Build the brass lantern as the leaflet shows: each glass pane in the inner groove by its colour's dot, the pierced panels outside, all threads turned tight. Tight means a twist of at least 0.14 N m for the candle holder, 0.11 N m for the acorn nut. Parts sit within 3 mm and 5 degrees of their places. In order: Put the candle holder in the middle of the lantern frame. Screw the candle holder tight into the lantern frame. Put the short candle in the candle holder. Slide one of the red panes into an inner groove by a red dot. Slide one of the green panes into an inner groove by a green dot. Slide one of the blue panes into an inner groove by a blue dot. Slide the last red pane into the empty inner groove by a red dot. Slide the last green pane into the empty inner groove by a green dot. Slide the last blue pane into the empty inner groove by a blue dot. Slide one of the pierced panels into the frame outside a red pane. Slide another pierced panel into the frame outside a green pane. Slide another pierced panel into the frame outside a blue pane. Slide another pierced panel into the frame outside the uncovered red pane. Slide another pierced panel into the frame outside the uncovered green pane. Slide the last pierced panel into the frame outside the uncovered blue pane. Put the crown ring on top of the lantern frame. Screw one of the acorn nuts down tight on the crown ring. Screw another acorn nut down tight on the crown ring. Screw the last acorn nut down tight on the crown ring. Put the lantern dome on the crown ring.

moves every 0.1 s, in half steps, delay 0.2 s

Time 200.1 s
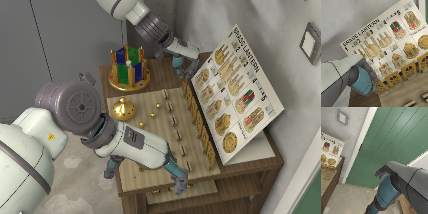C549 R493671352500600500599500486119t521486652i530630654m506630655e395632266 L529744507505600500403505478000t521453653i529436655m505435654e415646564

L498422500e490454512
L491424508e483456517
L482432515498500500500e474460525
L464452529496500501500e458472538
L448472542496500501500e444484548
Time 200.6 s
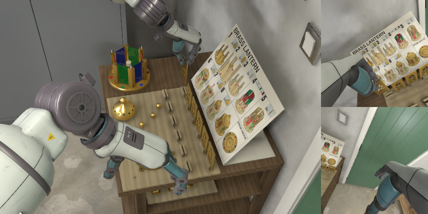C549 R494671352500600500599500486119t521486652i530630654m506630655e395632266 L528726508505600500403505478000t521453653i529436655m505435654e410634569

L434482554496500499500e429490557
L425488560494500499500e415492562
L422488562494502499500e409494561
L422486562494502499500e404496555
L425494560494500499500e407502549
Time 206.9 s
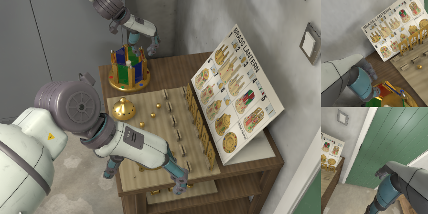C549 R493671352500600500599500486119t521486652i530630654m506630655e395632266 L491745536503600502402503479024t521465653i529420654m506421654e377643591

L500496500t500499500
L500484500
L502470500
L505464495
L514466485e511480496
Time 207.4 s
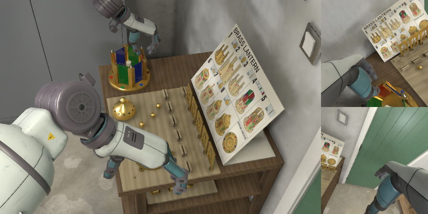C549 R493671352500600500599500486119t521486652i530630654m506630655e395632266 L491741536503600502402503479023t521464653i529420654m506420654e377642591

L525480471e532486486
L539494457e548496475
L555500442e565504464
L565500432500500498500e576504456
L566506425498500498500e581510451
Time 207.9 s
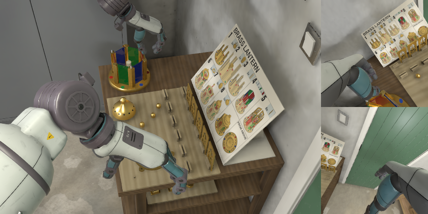C549 R493671352500600500599500486119t521486652i530630654m506630655e395632266 L500736527503600501402504479023t521464653i529420654m506420654e387639586

L568502425e578510448
L568500427e575510442
L568502425e572510439
L566504427500500498500e568512437
L563504430e560514439
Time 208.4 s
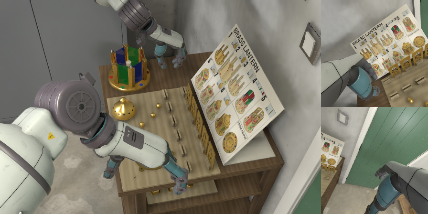C549 R493671352500600500599500486119t521486652i530630654m506630655e395632266 L518737506503600500402503479023t521464653i529420654m506420654e408642571

L555502442499500496500e550510447
L543502454
L527502469
L517498481
L508498490
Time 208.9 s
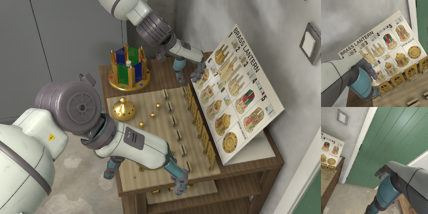C549 R494671352500600500599500486119t521486652i530630654m506630655e395632266 L532738491505600500402504479023t521464653i529420654m506420654e421644557

hold
L500500502
hold
hold
hold
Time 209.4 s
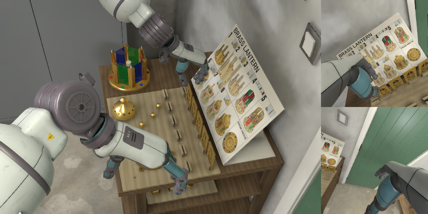C549 R493671352500600500599500486119t521486652i530630654m506630655e395632266 L533738490505600500402505479023t521464653i529420654m506420654e422645556

L500516500
L500530500
L500542500e505520491
L500540500500498500500
L500534498
L498528498
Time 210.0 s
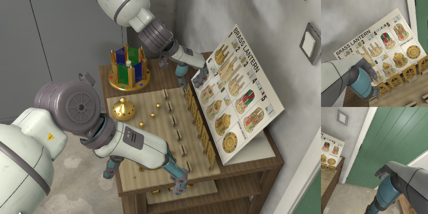C549 R493671352500600500599500486119t521486652i530630654m506630655e395632266 L533746491505600500402505478023t521464653i529420654m506420654e422649555

L500512500
hold
hold
hold
Lt500496500i500502500m500504500
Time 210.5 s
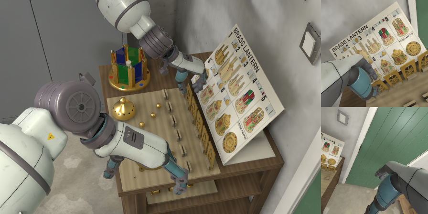C549 R493671352500600500599500486119t521486652i530630654m506630655e395632266 L533749490505600500403505478023t521464653i529420654m506420654e423652554

Lt500495500i500504500m500505500
Lt500495500m500505500
Lt500495500i500504500m500505500
Lt500496500i500504500m500505500
Lt500496500i500504500m500505500
Lt500496500i500504500m500505500
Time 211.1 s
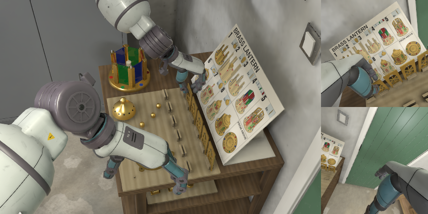C549 R493671352500600500599500486119t521486652i530630654m506630655e395632266 L533749490505600500403505478010t521457653i529425654m506427655e423652554

Lt500496500i500504500m500505500
Lt500495500i500504500m500504500
Lt500500499i500505500m500500499
Lt500501499i500505500m500500499
Lt500493498i500502499m500504498
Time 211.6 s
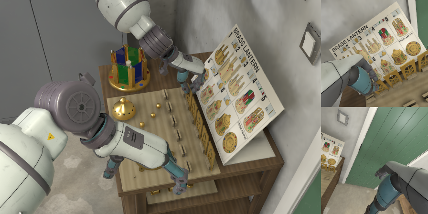C549 R493671352500600500599500486119t521486652i530630654m506630655e395632266 L533749490505600500403505478000t521453654i529431655m506433655e423651554

Lt501483495i500506497m500507498
Lt503475492i500511495m500508497
Lt503476491i500513494m501509496
Lm501510495
hold
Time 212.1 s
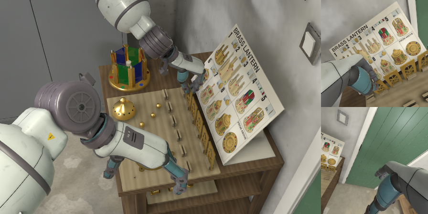C549 R493671352500600500599500486119t521486652i530630654m506630655e395632266 L533749491505600500403505478000t521451653i530433654m505433655e423652554

hold
L500484498
L500466500
L500450500e497466509
L500442500e497460509
L500428500e495456509
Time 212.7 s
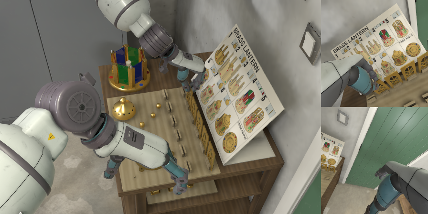C549 R493671352500600500599500486119t521486652i530630654m506630655e395632266 L533743490505600500403505478000t522451653i530433654m506434655e422648555

L498418502e492452512
L490422512500494502500e487452517
L477438522500488502500e483462521
L466460536502480502500e476472527
L456478552504474501500e473482529
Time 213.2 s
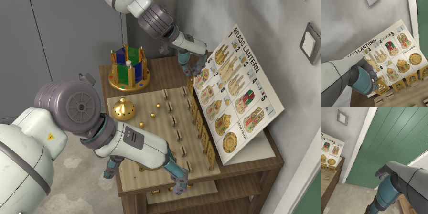C549 R493671352500600500599500486119t521486652i530630654m506630655e395632266 L530724493505600500404505474000t522451653i530433654m506434655e419636560

L448488560504470501500e471486530
L442494565505466503500e469488532
L442492565505464503500e471490530
L442492565505464503500e470492528
L442492565505464503500e470490526
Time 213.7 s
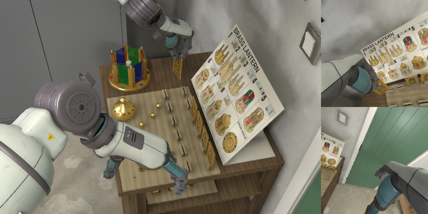C549 R493671352500600500599500486119t521486652i530630654m506630655e395632266 L516720509503600504415505447000t522451653i530433654m506434655e410632568

L442492565505464503500e470490526
L440496565503464506500e470494526
L443496567503464506500e470496524
L443496567505466505500e470496524
L442500565505466505500e471498521
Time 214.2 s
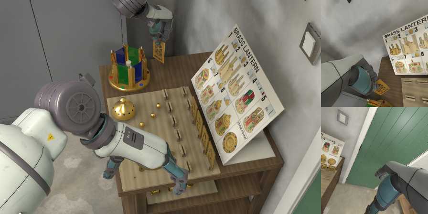C549 R493671352500600500599500486119t521486652i530630654m506630655e395632266 L501718525500600506435504424000t522451653i530433654m506434655e401631576

L444504563503466506500e471502521
L450500560503468504500e471500519
L456502550503472504500m501511494e476502516
L466502538503478504500e484502511
L478504524503486504500
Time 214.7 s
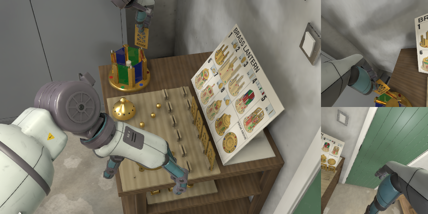C549 R493671352500600500599500486119t521486652i530630654m506630655e395632266 L486718542495600507461505408000t522451653i530433654m506434655e392631582

L488506514501492504500
L495506507
L498502502
L500500500502500500500
hold
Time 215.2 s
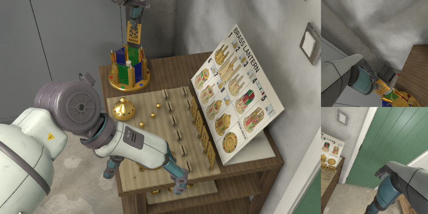C549 R493671352500600500599500486119t521486652i530630654m506630655e395632266 L482719547492599507469505405000t522451653i530433654m506434654e391631584

hold
L498506502498504500500
L498512502498508502500
L496516503498508502500
L500516500498506500500
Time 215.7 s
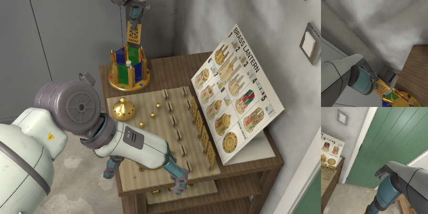C549 R493671352500600500599500486119t521486652i530630654m506630655e395632266 L481720547492599508467504406000t522451653i530433654m506434654e390632584

L502512500
L502506500
L504504497
L504504497
L504504499
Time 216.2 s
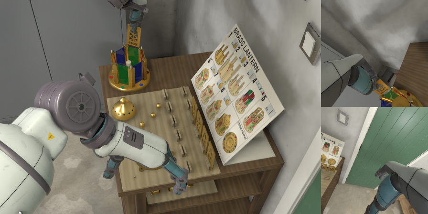C549 R493671352500600500599500486119t521486652i530630654m506630655e395632266 L482723547492599507464504407000t522451653i530433654m506434654e390634584

L504504499
L504506499t502478491
L504506499
L502508500
L500508500
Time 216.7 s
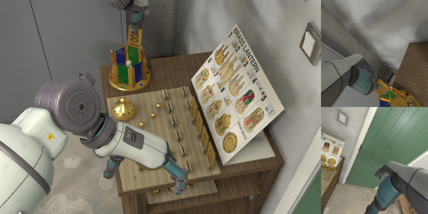C549 R493671352500600500599500486119t521486652i530630654m506630655e395632266 L483725547492599507464504407000t522451653i530433654m506434654e391634583

hold
hold
hold
L498502500499500496500
L494504501499500494500e489496506
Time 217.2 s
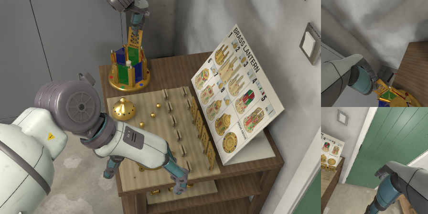C549 R493671352500600500599500486119t521486652i530630654m506630655e395632266 L483726547492599507464504407000t522451653i530433654m506434654e391635583

L492504501499500494500
L494502501497502492500
L492510501497502492500t502479492i499514494m500511494
L492512501499500492500
L492520503499500492500
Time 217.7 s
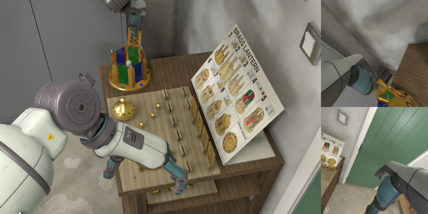C549 R493671352500600500599500486119t521486652i530630654m506630655e395632266 L481727547498600505463504407000t522451653i530433654m506434654e387636586

L490528504497500494500
L492538501497500494500
L496546501e502520500
L498552500e510520496
L498550500e509522494
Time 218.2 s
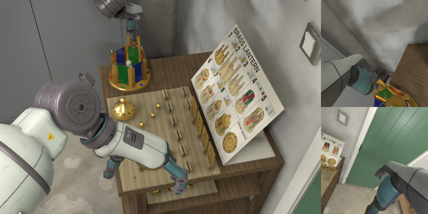C549 R493671352500600500599500486119t521486652i530630654m506630655e395632266 L480738548503600504464505407000t522451653i530433654m505434654e385640587

L500538500
L498524500
L498512500
L498502500
hold
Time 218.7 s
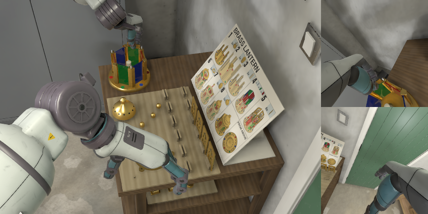C549 R493671352500600500599500486119t521486652i530630654m506630655e395632266 L480745548503600504464505407000t522451653i530433654m505434654e387645586

hold
Lt501484495i499511496m501509496
Lt500495499i500504499m501503499
Lt500501500i500499500m500499500
hold
Li500500499m500500499
Lt500501500i500500499m500499500
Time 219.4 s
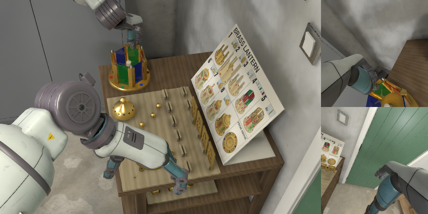C549 R493671352500600500599500486119t521486652i530630654m506630655e395632266 L480745548503600504464505407000t522452653i530431655m505433655e387645586

L500500500t499503500i500498500m500497500
Lt499508500i500493500m500491500
Lt499513500i500489500m500489500
Lt499512500i500492500
Lt500505500i500497501m501497500
Lt500500501
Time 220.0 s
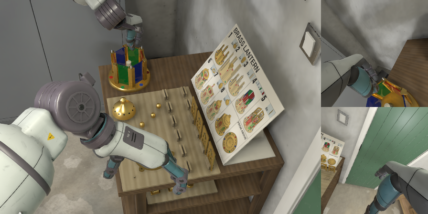C549 R493671352500600500599500486119t521486652i530630654m506630655e395632266 L480745548503600504464505407020t521462653i530421654m505422655e387645586

Lt500498500
hold
L500496500
L500482500
L502468500
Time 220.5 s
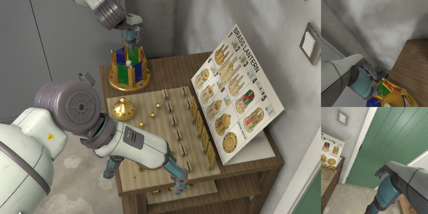C549 R493671352500600500599500486119t521486652i530630654m506630655e395632266 L480744547503600504464505407022t521463653i530420655m506420655e387645586

L506464491500504500500
L515470479500508500500e511480494
L528484463500514500500e528486485
L543494446500520500500e539494477
L553502430500526502500e549500469
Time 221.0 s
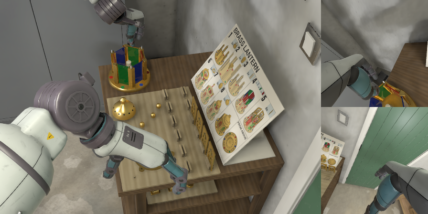C549 R493671352500600500599500486119t521486652i530630654m506630655e395632266 L484737541504600504456505410022t521463653i530420655m506420655e388640585

L563498420500530500500e554500462
L564502414500532500500e556502460
L566500413498534498500e556500458
L566502413498534498500e554502458
L566500413500534498500e551502455
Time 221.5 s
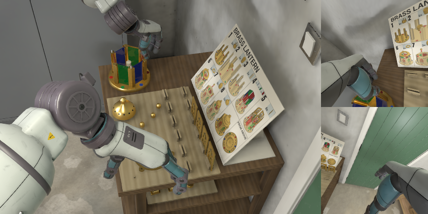C549 R493671352500600500599500486119t521486652i530630654m506630655e395632266 L500738521503600503434504425022t521463653i530420655m506420655e404641574

L566502413500534500500e551504453
L566502413498534498500e548504451
L564506414498534498500e546508449
L566500415500534498500e546506447
L564502416500532498500e543506446
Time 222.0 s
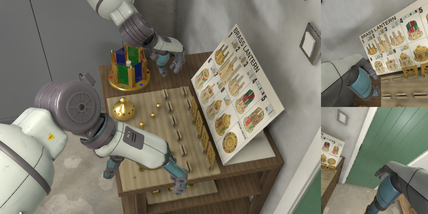C549 R493671352500600500599500486119t521486652i530630654m506630655e395632266 L518738498504600502414504449022t521463653i530420655m506420655e418641561

L561506418498532498500e541510446
L555500430498528498500e532506454
L543502444498522498500e526508461
L530502462498516498500
L520500476500510498500
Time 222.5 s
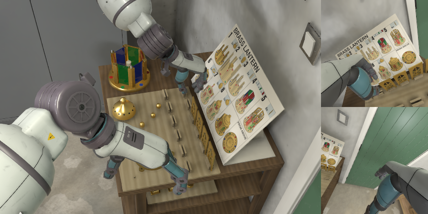C549 R493671352500600500599500486119t521486652i530630654m506630655e395632266 L534739477504600500403504474022t521463653i530420655m506421655e429643546

hold
L502500498
hold
hold
L500516502
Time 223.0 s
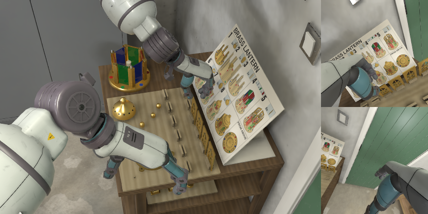C549 R493671352500600500599500486119t521486652i530630654m506630655e395632266 L536739474505600500402505479022t521463653i530420655m506421655e430643544

L500530500498500500500
L500540500
L502538502e503520493
L500534500e505514493
L500522498
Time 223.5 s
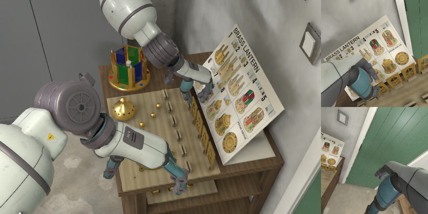C549 R493671352500600500599500486119t521486652i530630654m506630655e395632266 L536747474504600499402504479022t521463653i530420655m506421655e431648543

L500512498
L500502500
hold
hold
Lt500499500i499503500m500502500
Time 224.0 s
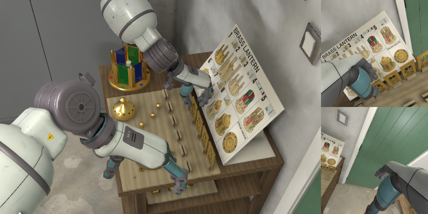C549 R493671352500600500599500486119t521486652i530630654m506630655e395632266 L536749474505600499402504479022t521463653i530420655m506421655e431650542

Lt500496500i499506500m500505500
Li500507499m500505500
Lt500496500i500507499m500505500
Lt500496500i500506500m500505500
Lt500496500m500505500
Lt500496500i500505500m500505500
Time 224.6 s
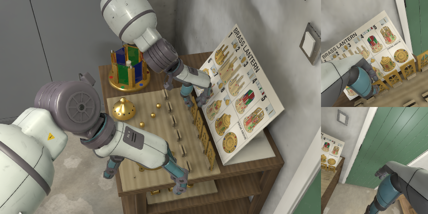C549 R493671352500600500599500486119t521486652i530630654m506630655e395632266 L536749474505600499402504479009t521458653i530430655m506428655e431650542

Lt500496500i500505500m500505500
Lt500496500m500505500
Lt500497499i500503499m500501499
Lt501488496i500508496m500503498
Lt502480492i499513494m500505496
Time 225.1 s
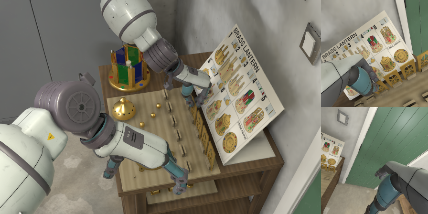C549 R493671352500600500599500486119t521486652i530630654m506630655e395632266 L536749474505600499402504479000t521455654i530434655m506434655e431650542

Lt502478491i499515493m500507496
Li499516494
hold
Lt503479492m501507497
Li500515493
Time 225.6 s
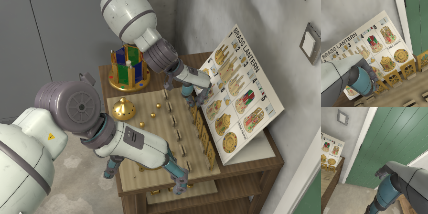C549 R493671352500600500599500486119t521486652i530630654m506630655e395632266 L536749474505600499402504479000t521452652i529435655m505434654e431650542

L500498500
L500484500
L500468500
L500452500
L500440500e497460509
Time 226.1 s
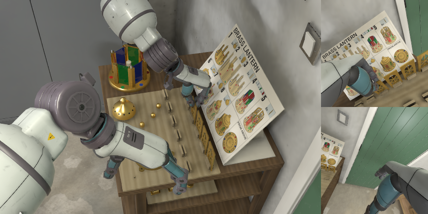C549 R494671352500600500599500486119t521486652i530630654m506630655e395632266 L536747474505600499402504479000t521453652i530436654m506434654e431648543

L500426502e495450509
L498420502500502502500e492448514
L488424510500506502500e484452523
L474440523500510502500e472460537
L460458539502516500500e459466556
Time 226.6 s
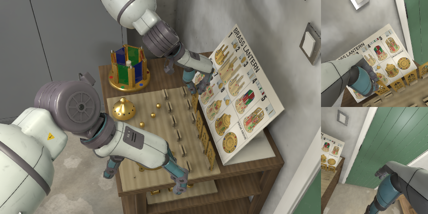C549 R493671352500600500599500486119t521486652i530630654m506630655e395632266 L536729474505600499402504480000t521453652i530436654m506434654e428636547

L446480552502522500500e449478568
L434492564502526502500e435484578
L429486571502530502500e421478583
L423490572502532500500e415478582
L421494573502532500500e410480579
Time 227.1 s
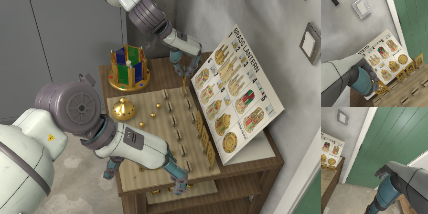C549 R494671352500600500599500486119t521486652i530630654m506630655e395632266 L520720489505600502400505502000t521453652i530436654m506434654e413629566

L421492573502532502500e407480571
L424490574502532502500e406476563
L422494575500532502500e406476557
L422498575500532502500e405478551
L423498572502532500500
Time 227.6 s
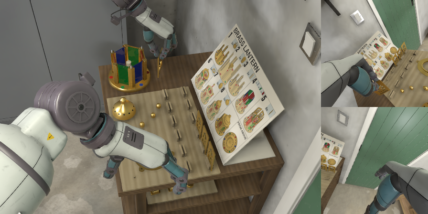C549 R493671352500600500599500486119t521486652i530630654m506630655e395632266 L501718507508600503405506529000t521453652i530436654m506434654e387624585

L423496572502532500500e398506546
L419504573502532500500e394522545
L422502575502532500500
L427496572502532500500
L432500567500528500500
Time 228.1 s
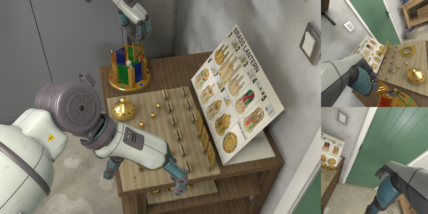C549 R493671352500600500599500486119t521486652i530630654m506630655e395632266 L478718529511599503419507559000t521453652i530436654m506434654e359626596

L445504554500524500500
L457502542500518500500
L473504529500512502500
L485506517500508502500e490500500
L493506507e496496501
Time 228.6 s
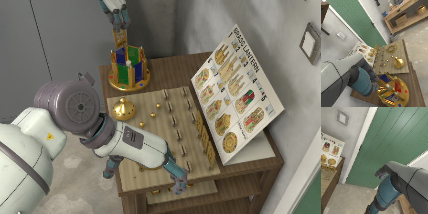C549 R493671352500600500599500486119t521486652i530630654m506630655e395632266 L464718542513599502433508573000t521453652i530436654m506434654e341633600

hold
hold
hold
hold
hold
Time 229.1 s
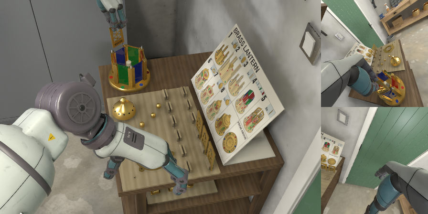C549 R493671352500600500599500486119t521486652i530630654m506630655e395632266 L463718543513599502434507574000t521453652i530436654m506434654e340632600

hold
L500500500
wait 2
L500500500
hold
L502504500500498500500
L502510502500496500500
L500514502500496500500
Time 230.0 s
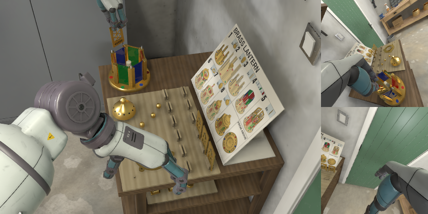C549 R493671352500600500599500486119t521486652i530630654m506630655e395632266 L463719543512599502434507574000t521453652i530436654m506434654e341633600

L500514500
L500512498
L498508498
L498504498
L498504498
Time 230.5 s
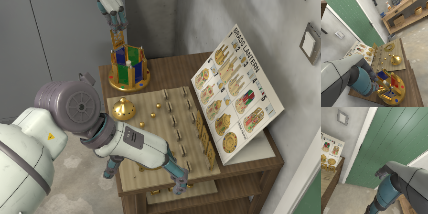C549 R493671352500600500599500486119t521486652i530630654m506630655e395632266 L463722543512599502432507573000t521453652i530436654m506434654e341634600

L497504496
L495504497
L495506497
L498506498
L498506498
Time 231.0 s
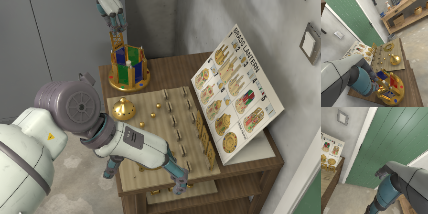C549 R493671352500600500599500486119t521486652i530630654m506630655e395632266 L462724542512599502432507573000t521453652i530436654m506434654e341634601

L500508500
L500506500
L500502500
hold
hold
